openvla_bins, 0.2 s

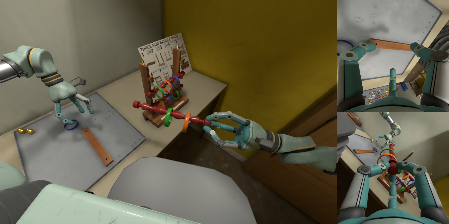R 127 37 374, -94 -29 18, 34 -85 41, 19, tips 0 -16 146, 15 8 146, -17 10 146. L -393 11 544, 26 80 53, 96 -25 -11, 85, tips 0 51 146, 44 -25 147, -44 -25 146. Base. Head 12 48. Camera 553, 0 -67 -75

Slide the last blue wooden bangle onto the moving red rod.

128 128 128 128 128 128 7 128 128 128 128 128 128 128 128 128 91 133 145 155 119 157 154 128 128 128 128 128 128 128 128 128 128 128 128 128 128
